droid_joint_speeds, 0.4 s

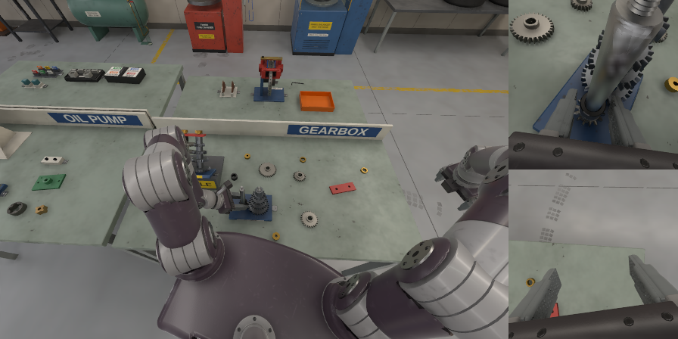R joints 30 18 36 76 -27 29 -128, 482 -487 1111, 23 -39 -89, -87 -49 0, 94. L joints 37 31 73 86 99 50 -13, 332 183 884, 45 -60 -66, -79 -61 1, 44. Torso joints 818. Base. Camera 9 22 1681, 52 17 -83, 31 -95 0

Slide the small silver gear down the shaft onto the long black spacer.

[0.00, 0.00, 0.00, 0.00, 0.00, 0.00, 0.00, 0.00, 0.09, -0.04, -0.02, 0.06, -0.09, -0.02, 0.00, 0.53, 0.000, 0.000, 0.000, 0.000]
